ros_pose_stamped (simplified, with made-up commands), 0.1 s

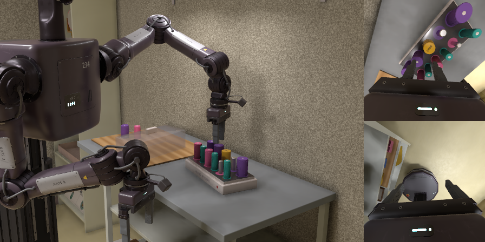R 376 -92 39, 0 0 -100, 0 -100 0, 110. L 400 467 139, 1 -1 -100, -5 -100 1, 43. Base. Camera 916 -984 605, -40 88 -25, 91 42 0
right_pose: {position: {x: 0.3764, y: -0.0922, z: 0.0392}, orientation: {x: 1.000, y: 0.000, z: -0.001, w: 0.001}}
right_gripper: {position: 0.1100}
left_pose: {position: {x: 0.3999, y: 0.4668, z: 0.1394}, orientation: {x: 1.000, y: -0.026, z: 0.003, w: 0.004}}
left_gripper: {position: 0.0429}
base: {forward: 0.0000, left: 0.0000, turn_left: 0.000}

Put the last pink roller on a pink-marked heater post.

right_pose: {position: {x: 0.3765, y: -0.0923, z: 0.0393}, orientation: {x: 1.000, y: 0.000, z: -0.001, w: 0.001}}
left_pose: {position: {x: 0.3602, y: 0.4921, z: 0.1373}, orientation: {x: 1.000, y: -0.026, z: -0.001, w: 0.001}}
base: {forward: 0.0000, left: -0.0001, turn_left: 0.000}
